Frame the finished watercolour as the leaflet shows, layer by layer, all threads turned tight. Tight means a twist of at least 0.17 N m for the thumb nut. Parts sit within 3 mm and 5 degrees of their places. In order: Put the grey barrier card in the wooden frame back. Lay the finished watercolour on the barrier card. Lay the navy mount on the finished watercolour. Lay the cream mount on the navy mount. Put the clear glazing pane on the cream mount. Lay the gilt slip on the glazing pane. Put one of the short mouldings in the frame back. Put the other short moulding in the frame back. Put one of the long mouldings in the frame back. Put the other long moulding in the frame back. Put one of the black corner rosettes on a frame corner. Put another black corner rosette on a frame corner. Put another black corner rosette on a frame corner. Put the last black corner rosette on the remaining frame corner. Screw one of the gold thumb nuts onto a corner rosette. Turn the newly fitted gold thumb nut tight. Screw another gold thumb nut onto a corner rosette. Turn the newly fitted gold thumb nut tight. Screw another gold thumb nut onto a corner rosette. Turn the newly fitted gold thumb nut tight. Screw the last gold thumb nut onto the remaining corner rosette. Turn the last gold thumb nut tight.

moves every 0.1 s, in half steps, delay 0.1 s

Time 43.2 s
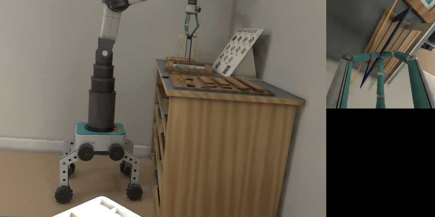C514 R547510811500600501400500496005t500491700i508505700m492505700e524438724

Rt500508496i492495496m508494495
Rt500513494i487491493m514490492
Rt500516493i484488492m517488491
Rt500515494m516488492
R497492503m515488493
R497482503i486489493
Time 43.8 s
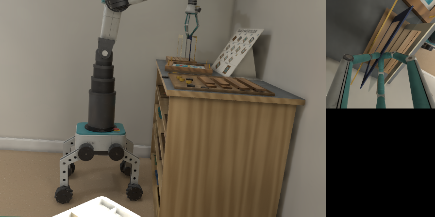C514 R547510811500600501400500496000t500493699i505504699m496504699e524438724

R497468503
R496456501
R497448500497500500500
R496448498
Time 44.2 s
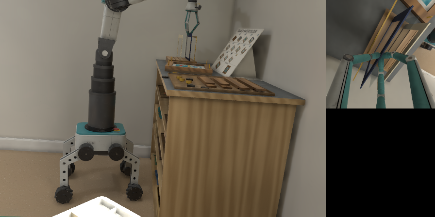C514 R547505811500600501400500496000t500493699i505504699m496504699e524437724

R496458496
R498470489i487488493m514487493
R500480470e505482470
R502488449
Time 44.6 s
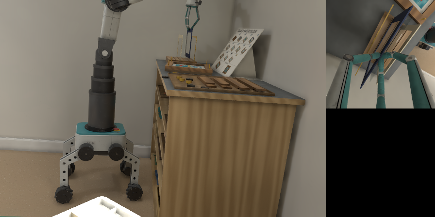C514 R547499810500600500400500496000t500493699i505504699m496504699e522434725

R503494415
R503496388
R503498369
R504496360
